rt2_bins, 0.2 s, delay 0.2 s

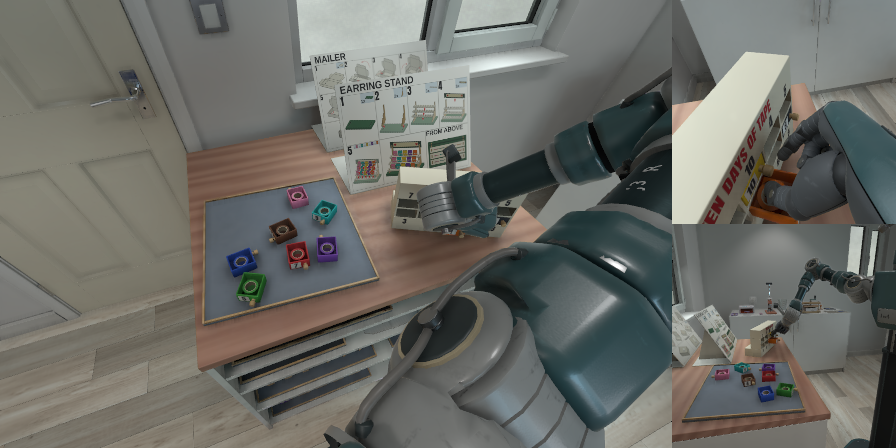R 184 -626 925, 35 -54 -77, -84 -55 0, 13, tips 15 27 124, 15 66 125, 7 43 74, -10 40 66, -21 40 59. Base. Head -50 48. Camera 101 -66 1421, 43 -51 -74, -77 -64 0

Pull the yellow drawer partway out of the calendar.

0 129 126 127 128 128 128 244 128 129 128 128 126 128 128 128 128 128 128 128 128 128 128 128 128 128 128 128
